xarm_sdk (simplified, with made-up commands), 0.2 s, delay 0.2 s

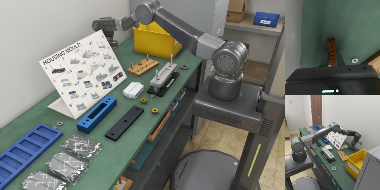R 786 -106 30, -7 16 -98, -90 -43 0, 21. Base. Camera -60 1014 761, 39 -71 -59, -88 -47 -2
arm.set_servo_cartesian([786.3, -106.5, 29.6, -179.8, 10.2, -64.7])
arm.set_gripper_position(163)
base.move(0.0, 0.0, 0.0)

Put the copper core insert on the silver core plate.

arm.set_servo_cartesian([723.7, -118.0, 67.9, -179.7, 10.1, -66.7])
arm.set_gripper_position(0)
